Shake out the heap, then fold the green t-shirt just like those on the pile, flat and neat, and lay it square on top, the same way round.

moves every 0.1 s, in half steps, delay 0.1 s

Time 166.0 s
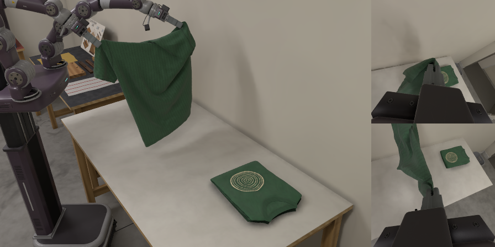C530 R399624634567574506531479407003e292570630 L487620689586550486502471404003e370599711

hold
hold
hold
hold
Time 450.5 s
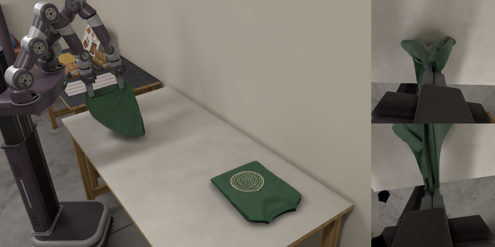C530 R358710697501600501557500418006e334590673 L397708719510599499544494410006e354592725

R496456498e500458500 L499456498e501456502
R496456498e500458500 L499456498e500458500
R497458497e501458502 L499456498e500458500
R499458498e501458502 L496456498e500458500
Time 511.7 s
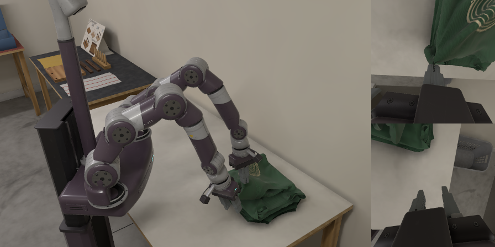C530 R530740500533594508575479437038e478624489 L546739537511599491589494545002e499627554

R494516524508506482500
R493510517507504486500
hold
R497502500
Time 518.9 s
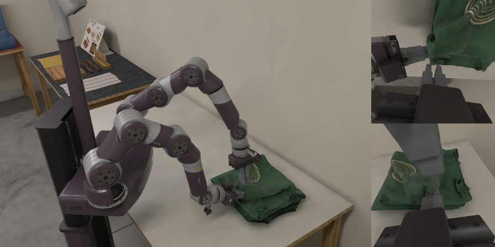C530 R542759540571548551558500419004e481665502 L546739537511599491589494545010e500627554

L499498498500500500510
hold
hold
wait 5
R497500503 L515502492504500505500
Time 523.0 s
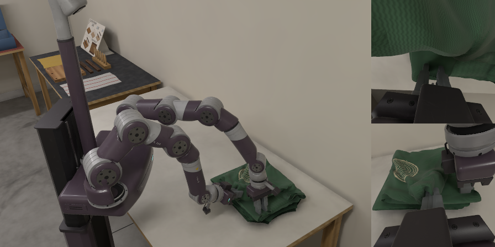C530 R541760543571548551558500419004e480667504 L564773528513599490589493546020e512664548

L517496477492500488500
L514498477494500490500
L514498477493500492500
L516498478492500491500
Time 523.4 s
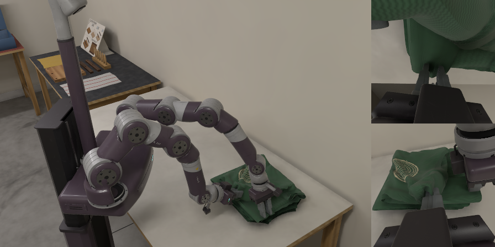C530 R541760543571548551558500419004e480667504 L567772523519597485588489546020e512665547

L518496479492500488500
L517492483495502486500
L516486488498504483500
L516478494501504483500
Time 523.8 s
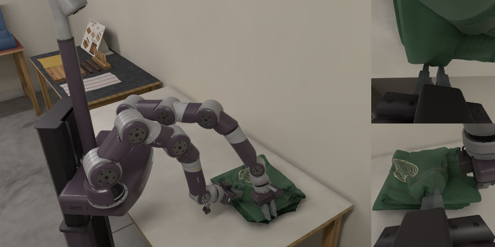C530 R541760543571548551558500419004e480667504 L572771520529594481587482545020e511665546

L513474499502502487500
R497498500 L513474502502502490500
L511474504502502490500
L510472505502502490500
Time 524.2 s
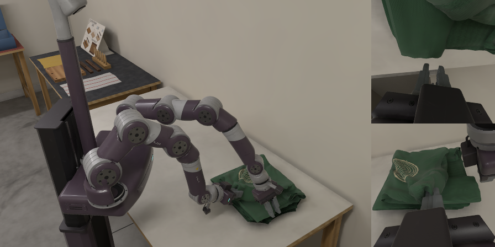C530 R541760543571547551558500419004e480667504 L575766520537591482586474543020e511661545

L510472505502502493500
L508474506502502493500
L507476505502502493500
L503484503
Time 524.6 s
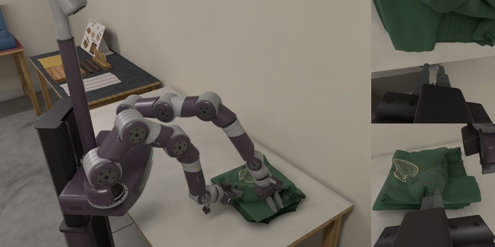C530 R541760543571547551558500419004e480667504 L577761521541589483585469542020e510657546

hold
hold
hold
L503496519506508500500
L509494537511516501503
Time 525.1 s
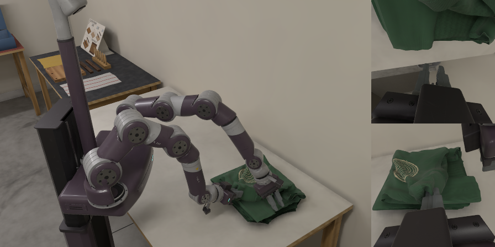C530 R541760543571548551558500419004e480667504 L577760521541589483586468541020e510656547

L511494546513520499500
L510494547514520501500
L511492546514520501500
L511492546514520501500
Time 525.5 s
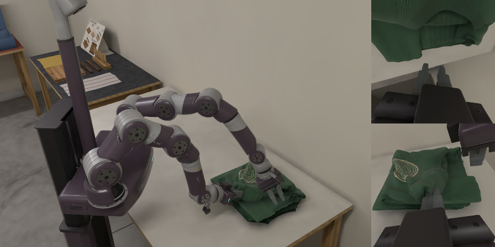C530 R541760543571548551558500419004e480667504 L581759533538591487591465522023e512656552

L510494545514520501500
L510494542513518499500
L507494526508512501500
hold
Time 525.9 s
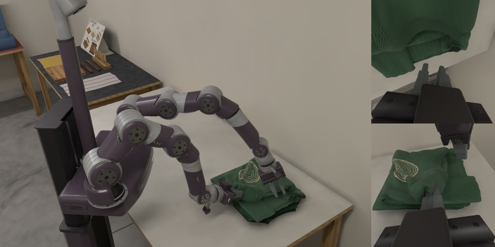C530 R541760543571548551558500419004e480667504 L583758541537592490593464508023e513656557

hold
hold
hold
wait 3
R497498503 L496498501 B500500499
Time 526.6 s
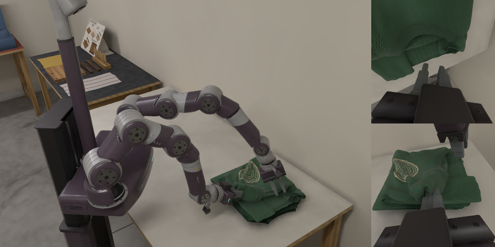C530 R541760543571548551558500419004e480667504 L583758541536593490593464507023e513656557

R497498508 L495498510 B501499497
R493498517500498500500 L493496522500498500500 B502497494
R491498526500496500500 L492498531500496500500 B502496490
R491498532500494500500 L490498538500494500500 B503495487
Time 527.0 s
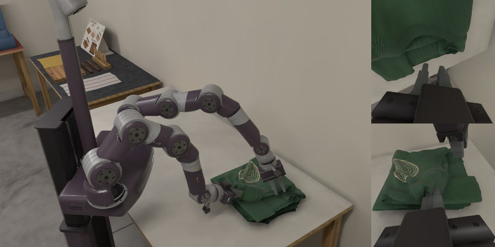C530 R541760543572548551558500418004e480667504 L583758541536593490593464507023e514655556

R488498537502492499500 L487496546500494500500 B504493485
R486496544502492499500 L485498556500492500500 B504492483
R485498550500492500500 L485500561502492499500 B504492480
R482498553500492500500 L483496565502492499500 B505491479
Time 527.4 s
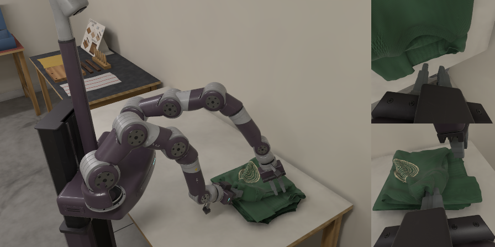C530 R541760543572547551558500419004e478668503 L583758541537592490593464507023e517651554

R482498555500492500500 L483496568500490500500 B506491478
R483496557500490500500 L484498570500490500500 B506491478
R482498555500490500500 L484498570501492502500 B505491478
R484498554500492500500 L481500567501492502500 B505491479
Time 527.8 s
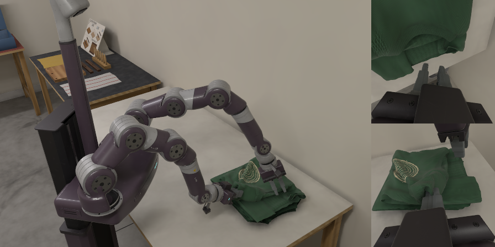C530 R541760543572548551558500419004e476669501 L584758541536593490593464507023e521648552

R484496551500492500500 L480498562500492500500 B505491480
R484496546500492500500 L482498558500492500500 B504492481
R486498539502494499500 L485498550500494500500 B504493483
R489498533502494499500 L487498543502496499500e498496525 B503494486
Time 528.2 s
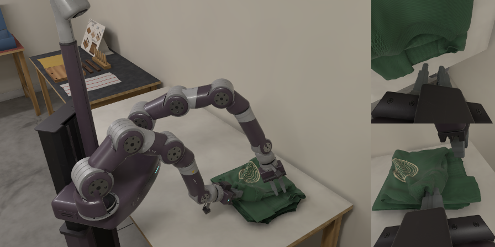C530 R541760543572547551558500418004e475670498 L583758540536593489593464507023e523647549

R491498526 L488498535502496499500 B503495490
R492498518501496502500 L489498523501496502500 B502497493
R495498510 L492498512 B501499495
hold
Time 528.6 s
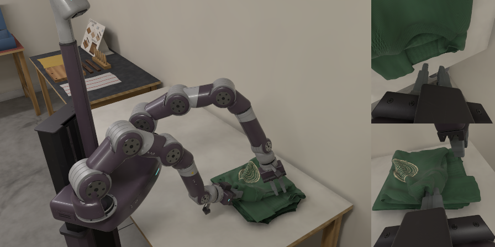C530 R541760542572547551558501419004e474670497 L583758540536593490593465506023e525646548

R497496500
hold
L496498498
hold
hold
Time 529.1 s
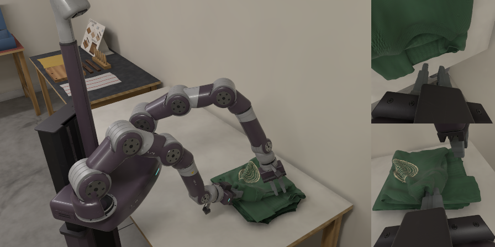C530 R541760542572547551558501419004e474670497 L583758540536593490593465506023e525646548

hold
L502502511502500499500
L508506522504502499497
L512508526
L512508526504502499500
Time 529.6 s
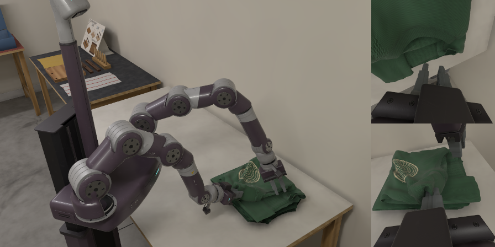C530 R541760543572547551558501419004e474670497 L585759543536593491593464505020e526648550

L512508526506502498500
L513510524506504498497
L513510524504504499500
L513512524504502499500
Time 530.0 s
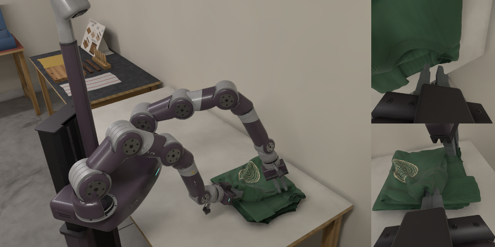C530 R541760542572547551558501419004e474670497 L588761549537593494593463501017e527652553

L514514522506502498500
L513516521507504499495
L513516518507504499500
L513518515506502498500
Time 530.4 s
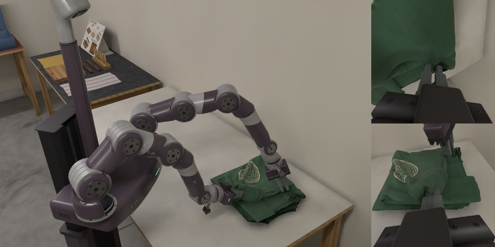C530 R541760543572547551558501419004e474670497 L592765554537593497593463498012e529657555

L512522511
L510526505
L510524499
L513518494500500497500
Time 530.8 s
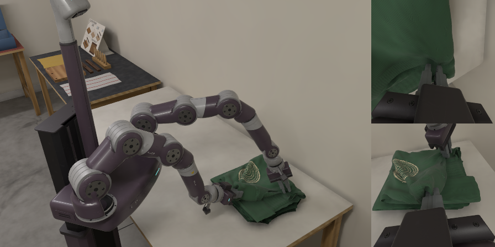C530 R541760543572547551558501419004e474670497 L595771556537593498593463497012e530664556

L518510484
L519502476502500496500
L520504472500500494500
L519504470
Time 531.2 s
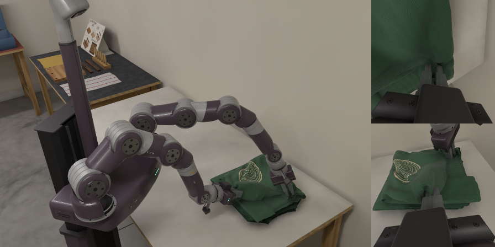C530 R541760543572547551558501419004e474670497 L599772553539592499592461496012e530668553

L518500471499502496500
L518502471
L519502470499500496500
L518502469
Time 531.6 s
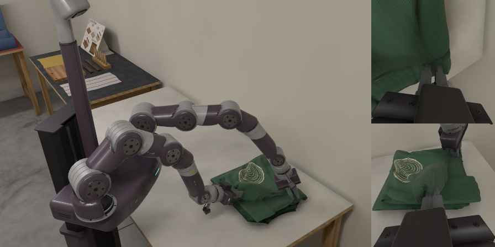C530 R541760543572547551558501419004e474670497 L603773548541591499591459496011e530672549

L519502470499500496500
L518502471
L514494483
L507482496500500497500
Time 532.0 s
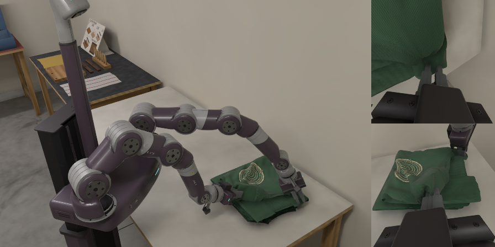C530 R541760542572547551558501419004e474670497 L607772542543590499590457496012e530675547

L501472504
L497466508
L494466511502500499500
L492468512
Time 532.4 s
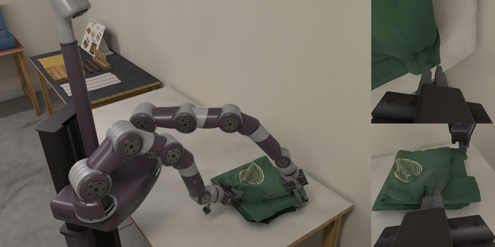C530 R541760542572547551558501419004e474670497 L608767544544590499590456496012e530669548

L492470512
L492470512501500502500
L495480507
L497492503
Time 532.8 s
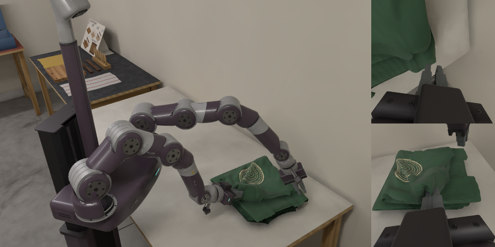C530 R541760543572547551558501419004e474670497 L607761547544590500590456496012e530663549

hold
hold
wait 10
R499492496488494492500 L497496505502500499503
R501484492478488484500 L496494511502502499504
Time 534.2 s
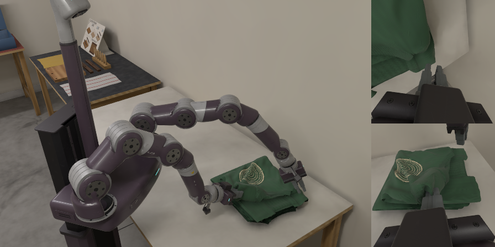C530 R541760542572547551559499419004e474669497 L607761547544590500590456496012e530663549

R501482492474484483500 L496494514503504500500
R501484492474484483500 L496496514503504500500
R502484490473486481500 L496494514503502500500
R501484489471486482500 L496494514503502500503
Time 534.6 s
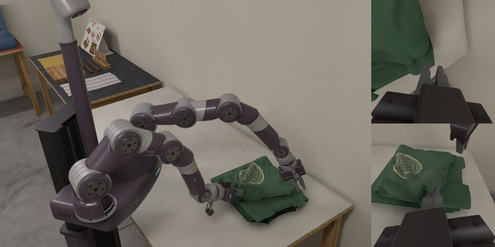C530 R542757541572548550566476429004e474666496 L607761550544590500590456493016e530662551

R502484490473484484500 L496494514503504500500
R502486490474484483500 L496494514
R504484489474486480500 L496494514503502497500
R504486489473486481500 L496494514504502499504
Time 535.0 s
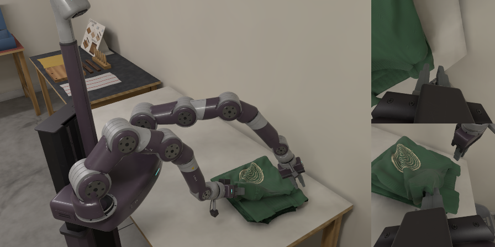C530 R543754539572548549569454444004e474663495 L607760553544590501589456490019e529661553

R504488489474486483500 L496494514503504500500
R504488489474484483500 L498494515502504499500
R504490489471484482500 L496496514502502499500
R504490489471484482500 L496496514503502500503
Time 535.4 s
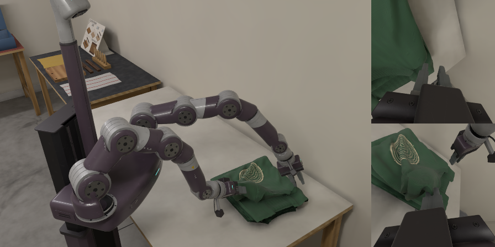C530 R544752536573549548567435463004e474661494 L606759557545589502589456487023e529661555

R504490489473484484500 L496494514503502500500
R505490488473484484500 L496494514504504499500
R505492488474486483500 L496494514
R504492489474486483500 L496494514503502500503
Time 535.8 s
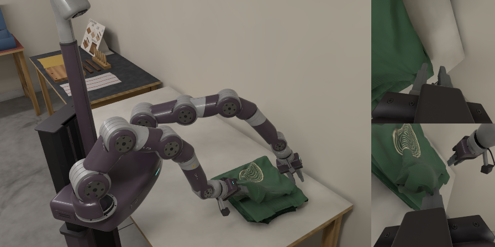C530 R546750534574549546561422486004e474660492 L606759560545589503588456484026e529660556

R504492489473484484500 L495494512503502500500
R505492488473484484500 L498494513502504499500
R507492486473484484500 L498494513502504499500
R507492486473484484500 L496494514503502500504
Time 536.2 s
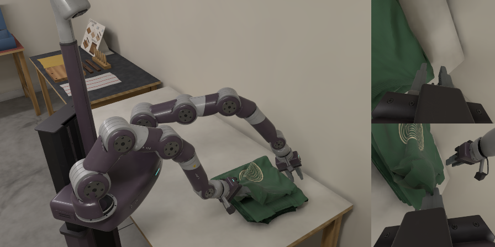C530 R547749532574550545551415510004e475659491 L606758563545589503588456482029e529659558

R505494488473484484500 L496494514503502500500
R505494488473486484500 L498494513503502500500
R507494486473486484500 L496496514503502500500
R508494488474486485500 L496496514503502497500
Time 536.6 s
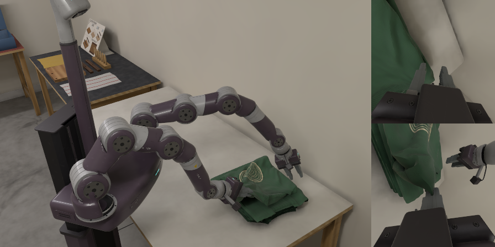C530 R549748529575550543538414533004e475658490 L606758566545589504588457479033e529659560

R503496492484490490500 L497496508502502499500
hold
hold
L497496497
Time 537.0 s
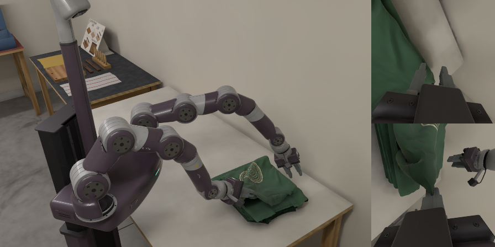C530 R550748528575550543532416544004e475658489 L606758568545589504587457478033e529659560

hold
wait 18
R498484501
R502470506
R505466509
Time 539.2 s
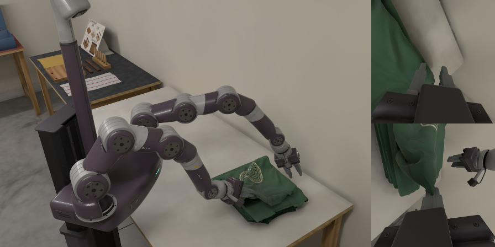C530 R551746528575550543532416544004e475656489 L606758568545589504587457478033e529659560

R509470511500500497500
R515478514
R519486515
R524492516
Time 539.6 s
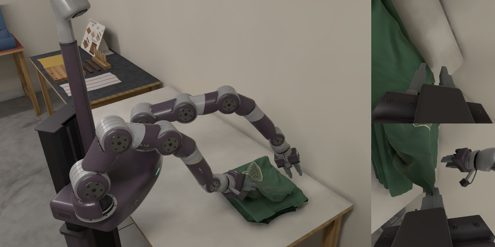C530 R554740532576550543531415543004e475654490 L606758568545589504587457478033e529659560

R524496516
R524496516
R524496516
R522500513
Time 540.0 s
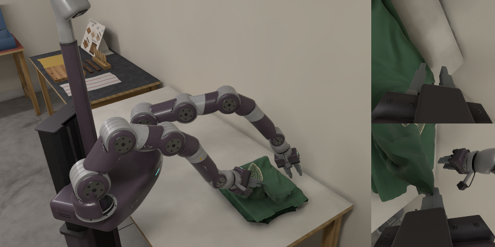C530 R560740535576550543531415543004e477657492 L606758568545589504587457478033e529659560

R521506508
R514516504
R509524498
R505528496
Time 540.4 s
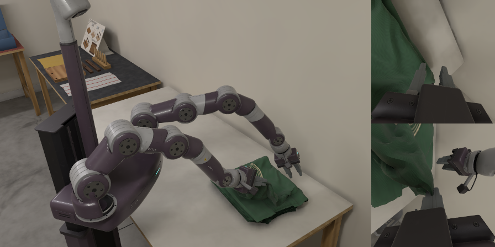C530 R564743537575550543531415544004e480662492 L606758568545589504587457478033e529659560

R500528494
R499516496
hold
hold
